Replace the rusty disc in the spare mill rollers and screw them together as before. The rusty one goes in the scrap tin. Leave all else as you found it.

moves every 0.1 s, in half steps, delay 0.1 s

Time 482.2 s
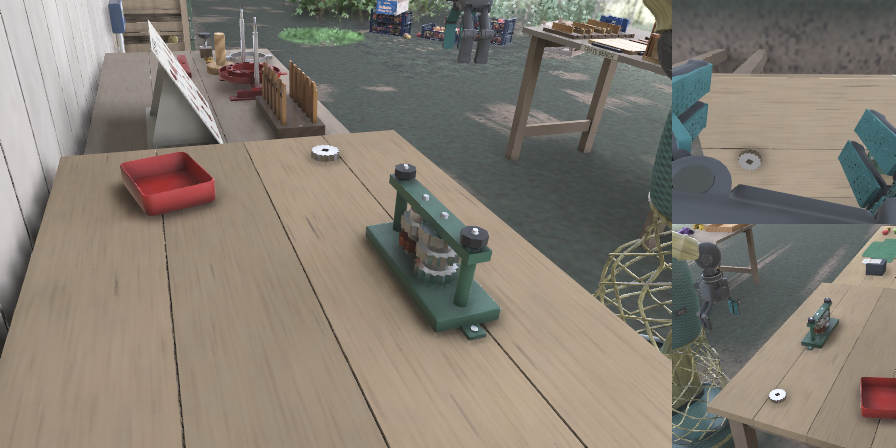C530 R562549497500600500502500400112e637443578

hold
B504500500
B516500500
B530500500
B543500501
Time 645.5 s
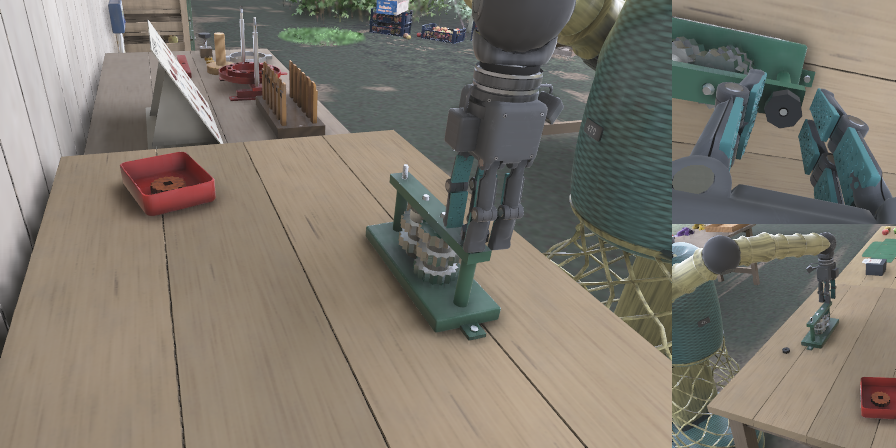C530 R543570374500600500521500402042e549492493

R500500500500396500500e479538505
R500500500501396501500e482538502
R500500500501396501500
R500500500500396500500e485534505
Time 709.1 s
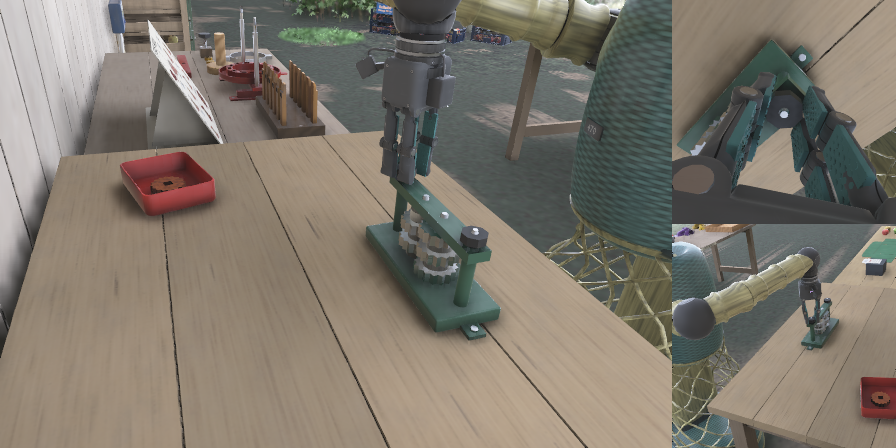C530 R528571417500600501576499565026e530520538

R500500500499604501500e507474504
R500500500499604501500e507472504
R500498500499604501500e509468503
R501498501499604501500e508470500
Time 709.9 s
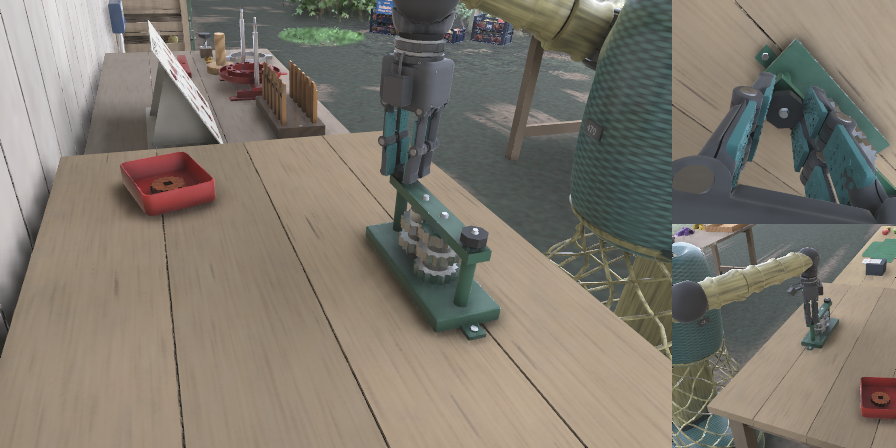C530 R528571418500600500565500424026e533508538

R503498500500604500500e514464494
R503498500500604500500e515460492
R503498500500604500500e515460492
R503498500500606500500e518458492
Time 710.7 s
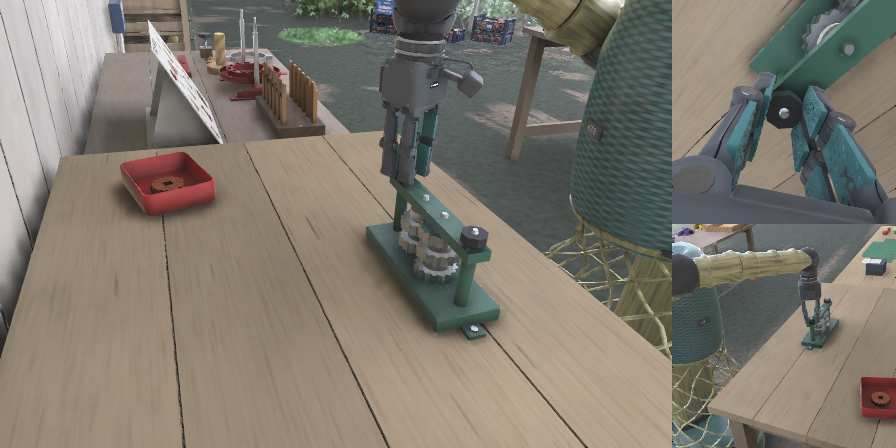C530 R528571418500600500426500432027e540491536

hold
hold
R501498499500502500515
hold
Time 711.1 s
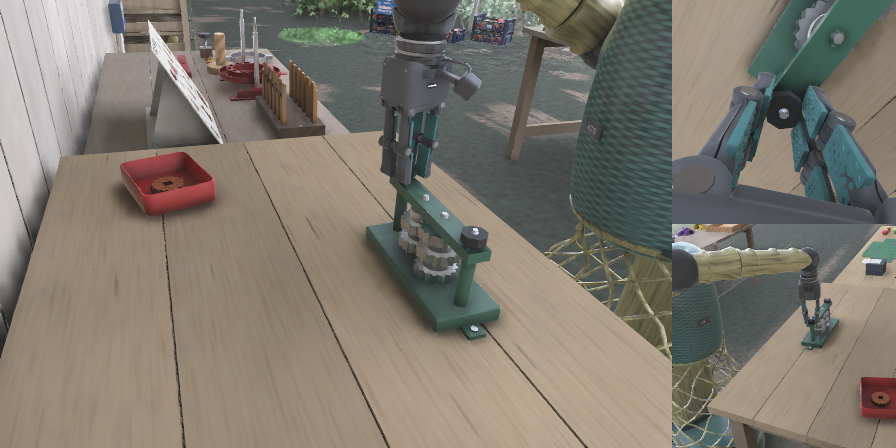C530 R528571418500600500420500440027e542488535

hold
hold
R500496500500498500500
R500470500500490500500e502498507
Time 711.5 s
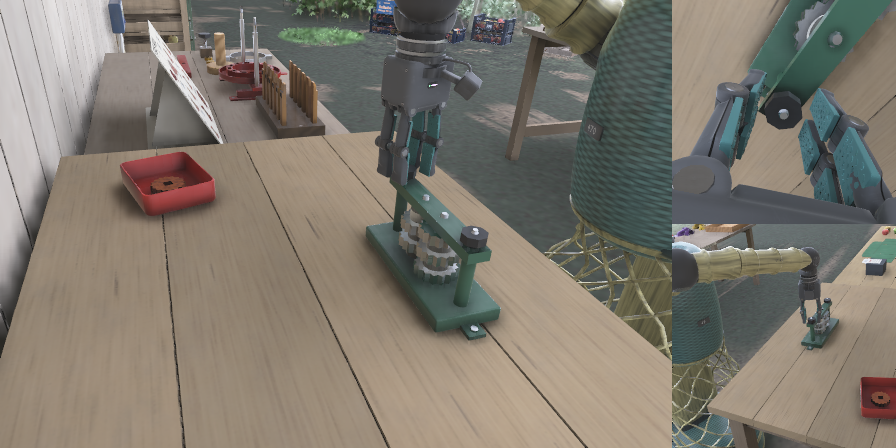C530 R528571417500600500420500440042e542488534

R501442501500478500538e505492513
R511416505500468500500e510480515
R523404508500462500500e515472517
R543404513500460500500e518470519
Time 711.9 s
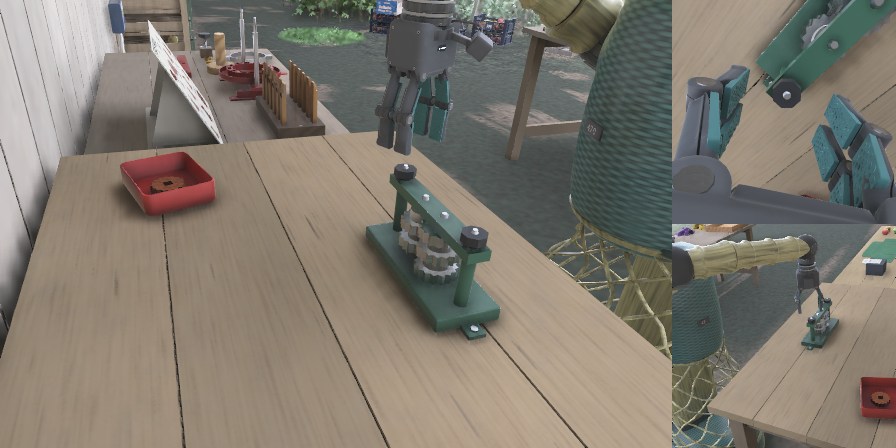C530 R530557418500600500432500427078e543486537

R556416517500460500500e518472522
R554434518500466500500e515478519
R544452514501474499500e510484515
R524476506501486499500e506492505
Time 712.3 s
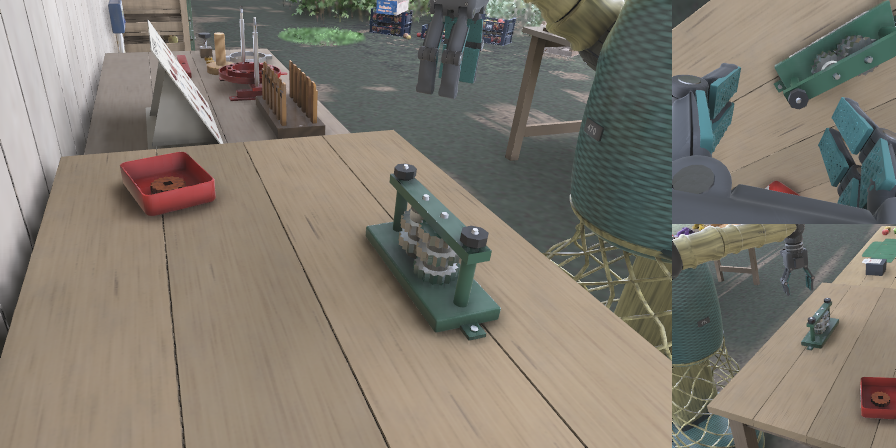C530 R541541422499600500454499411080e547480542

R509494503e500498500
hold
hold
R501500499
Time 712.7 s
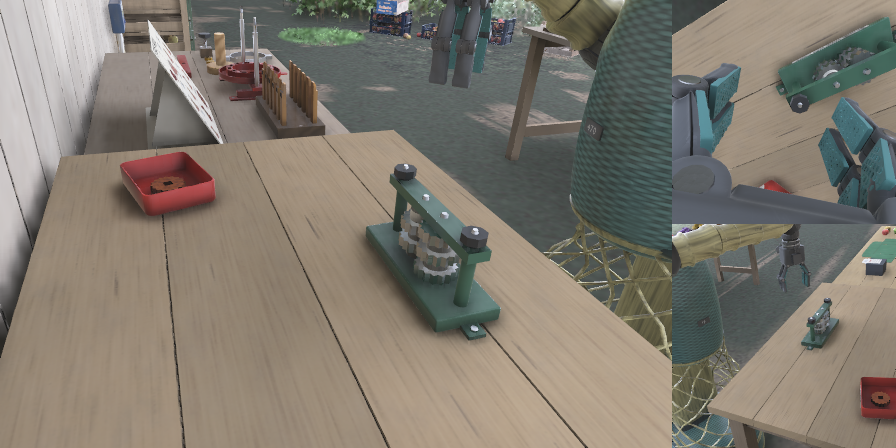C530 R543539422500600500458500409080e547479543

hold
hold
hold
hold
hold
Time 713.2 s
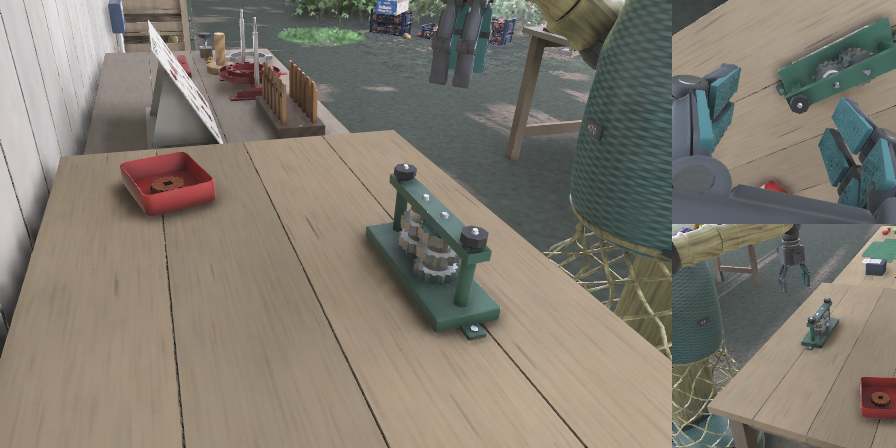C530 R543539422500600500458500409080e547479543

hold
hold
hold
hold
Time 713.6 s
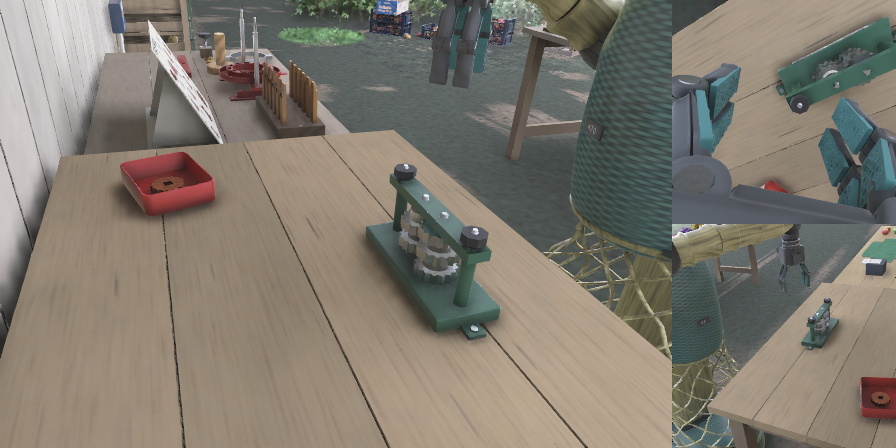C530 R543539422500600500458500409080e547479543

done
